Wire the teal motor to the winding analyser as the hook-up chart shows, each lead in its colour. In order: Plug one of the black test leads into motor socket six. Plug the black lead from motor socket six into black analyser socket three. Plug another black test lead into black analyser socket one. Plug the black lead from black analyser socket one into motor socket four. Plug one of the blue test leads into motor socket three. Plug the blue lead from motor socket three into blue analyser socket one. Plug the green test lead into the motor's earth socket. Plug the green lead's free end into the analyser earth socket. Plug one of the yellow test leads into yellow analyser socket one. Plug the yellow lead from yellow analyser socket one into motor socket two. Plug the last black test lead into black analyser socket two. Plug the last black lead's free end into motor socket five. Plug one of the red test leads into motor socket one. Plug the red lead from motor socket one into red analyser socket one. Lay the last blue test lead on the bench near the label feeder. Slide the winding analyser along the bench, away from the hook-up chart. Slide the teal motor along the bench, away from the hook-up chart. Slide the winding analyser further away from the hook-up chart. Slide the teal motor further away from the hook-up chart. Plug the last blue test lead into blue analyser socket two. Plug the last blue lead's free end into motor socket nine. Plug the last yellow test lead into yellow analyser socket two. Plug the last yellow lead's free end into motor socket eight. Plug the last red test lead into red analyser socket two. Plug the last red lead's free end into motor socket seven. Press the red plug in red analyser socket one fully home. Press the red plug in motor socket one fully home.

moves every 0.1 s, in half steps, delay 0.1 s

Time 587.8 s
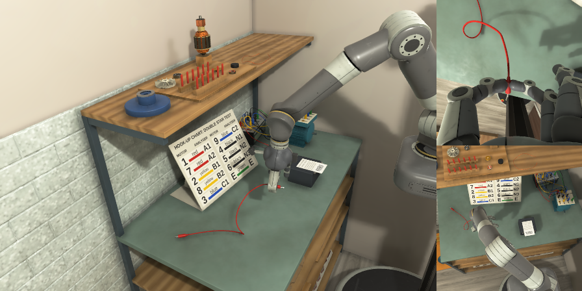C530 R540680497493600503531499595003t500485657i530595676m500511659r470595676e623550477

R485396495500502506500
R482394495501504504500
R482394495501504504500
R482394495503506506500
R483394496503508506500
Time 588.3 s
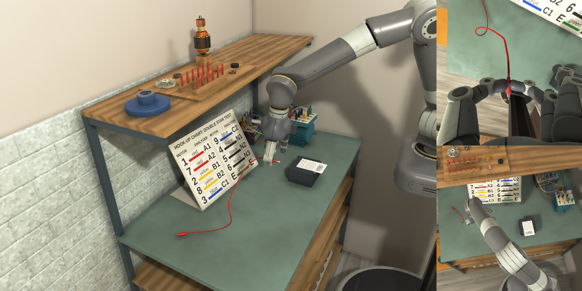C530 R536651496487599504533500594003t500485657i530595676m500511659r470595676e636542479

R485394498503508506500
R487398498503506506500
R490402498503506506500
R493406501503508503500
R496410501501510501500
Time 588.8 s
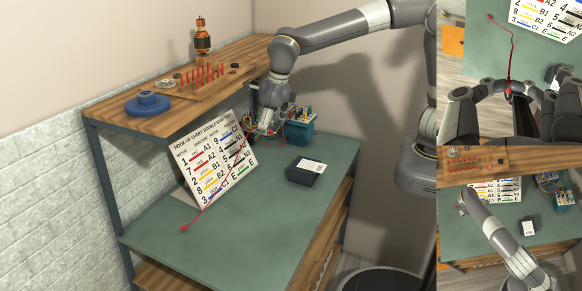C530 R532622495481598508540500592003t500485657i530595676m500511659r470595676e643539482

R497418500501510501500
R501424501501508501500e503500494
R503430503501508501500
R503438500500508500500
R503446503500508500500
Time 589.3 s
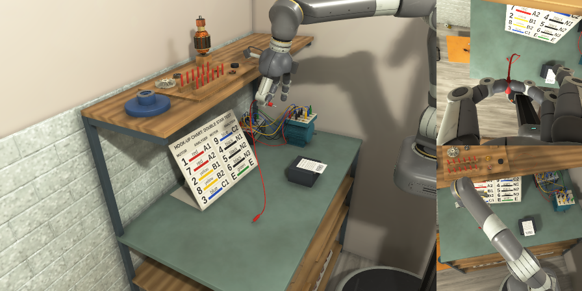C530 R532600496480597510548500588003t500485657i530595676m500511659r470595676e644539482

R503454503500506500500
R501468501500504500500
R500486500
hold
hold
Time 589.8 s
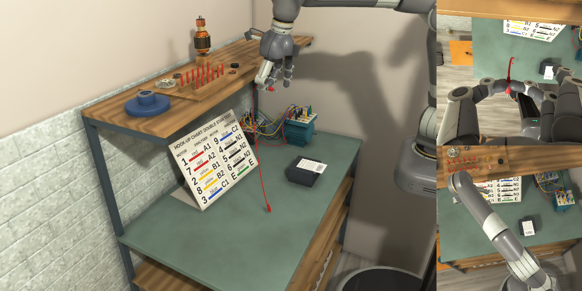C530 R533591496480597511552501586003t500485657i530595676m500511659r470595676e644539482

hold
hold
hold
hold
R505488506500502500500
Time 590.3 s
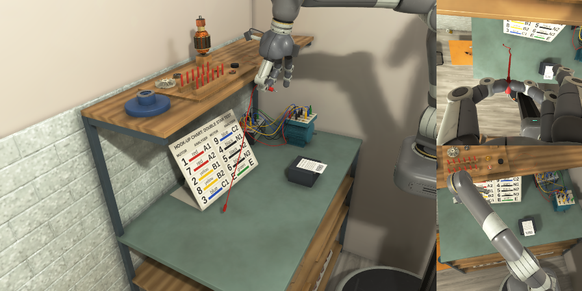C530 R533591496481597511552500586003t500485657i530595676m500511659r470595676e644539482

R509474510500504500500
R515462516500506500500
R519454518500508500500
R524448524500510500500
R529444528500512500500
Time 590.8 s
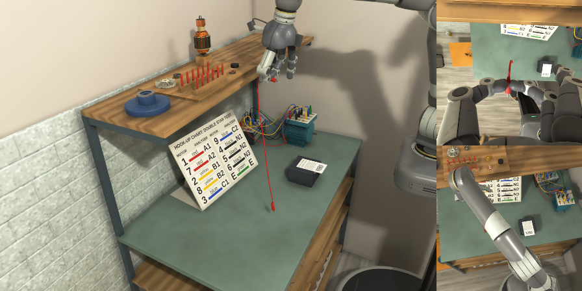C530 R536582500481597512556501583003t500485657i530595676m500511659r470595676e646538484

R535446538501514499500
R542448548500516497500
R551454559499520499500
R559460570499522499500
R566466581499522499500
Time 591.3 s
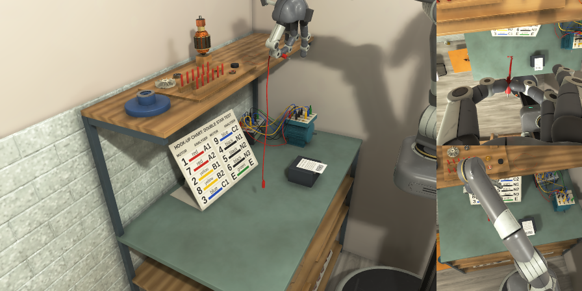C530 R548568513483597515569501573003t500485657i530595676m500511659r470595676e652535489

R568472589500522497500
R570478591500526497500
R570482594500530497500
R570486596500530497500
R565490598500530497500
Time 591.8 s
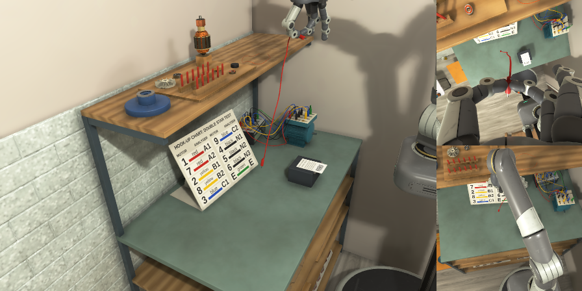C530 R567561538488598517584501554003t500485657i530595676m500511659r470595676e661533497

R561496593501530499500
R560502589501528499500
R557508586501524499500
R555516583500522497500
R551522576502518496500
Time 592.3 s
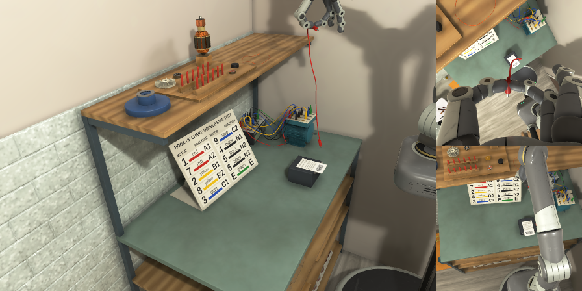C530 R584562564494598519595500530003t500485657i530595676m500511659r470595676e664533500

R545524570503516497500
R543524561501514499500
R539524557501514499500
R533522551503512497500
R528520542503510497500e485502498
